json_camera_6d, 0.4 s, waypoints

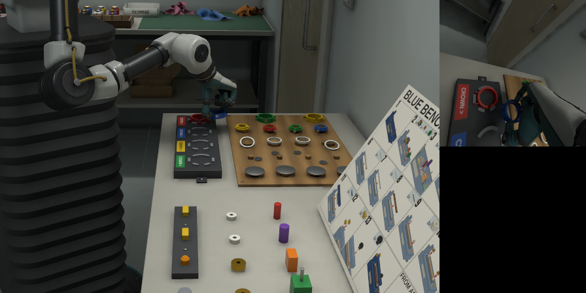R -8 -81 1479, 5 94 34, 58 -31 75, 27, tips 17 18 107, 16 76 108, 6 45 64, -10 42 58, -22 42 52. Base. Camera 551, 2 -92 -39
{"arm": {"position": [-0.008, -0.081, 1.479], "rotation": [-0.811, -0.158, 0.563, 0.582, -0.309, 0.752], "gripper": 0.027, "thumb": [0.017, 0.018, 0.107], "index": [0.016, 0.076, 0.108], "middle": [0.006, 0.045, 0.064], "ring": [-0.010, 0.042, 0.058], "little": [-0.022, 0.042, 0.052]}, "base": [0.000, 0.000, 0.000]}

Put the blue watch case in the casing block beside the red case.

{"arm": {"position": [-0.047, -0.055, 1.438], "rotation": [-0.816, -0.100, 0.570, 0.570, -0.310, 0.761], "gripper": 0.012, "thumb": [0.017, 0.023, 0.106], "index": [0.017, 0.071, 0.107], "middle": [0.006, 0.045, 0.064], "ring": [-0.010, 0.041, 0.058], "little": [-0.021, 0.042, 0.052]}, "base": [0.000, 0.000, 0.000]}
